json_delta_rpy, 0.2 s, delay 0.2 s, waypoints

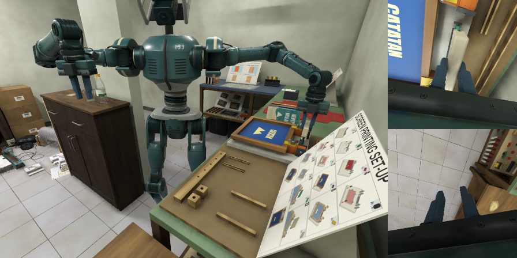R 367 -253 293, 1 0 -100, -1 100 0, 29. L 206 629 125, 1 -1 -100, 48 88 0, 19. Base. Camera 967 202 450, -90 -9 -42, -9 100 -1

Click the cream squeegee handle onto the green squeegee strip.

{"right": {"position": {"x": -0.4, "y": 0.1, "z": 0.4}, "rotation": {"roll": -0.2, "pitch": 0.1, "yaw": -0.2}}, "left": {"position": {"x": 0.8, "y": 0.2, "z": -1.3}, "rotation": {"roll": 0.3, "pitch": -0.1, "yaw": -0.2}, "grip": 0.00}, "base": {"forward": 0.6, "left": -0.3, "turn_left": 0.0}}
